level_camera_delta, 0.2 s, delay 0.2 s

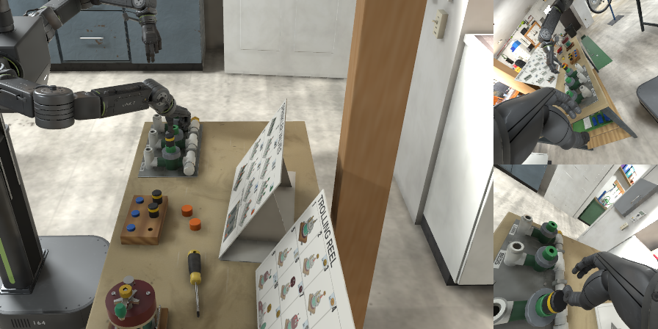R -216 866 1450, 1 100 0, 55 -1 84, 30, tips 21 29 99, 20 72 106, 6 72 105, -8 34 55, -18 33 50. L -356 794 1862, 0 100 0, -29 0 96, 31, tips 13 -17 105, 20 -61 105, 6 -61 105, -9 -34 55, -18 -32 50. Base. Camera 995, 0 56 83, 100 -1 0

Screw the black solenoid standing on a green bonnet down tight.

R479512483500499501533t492468503i500500500m500500500r500500500l500500500 L498498496500500500500t500500500i500501500m500500500r500500499l500500500 B500499498
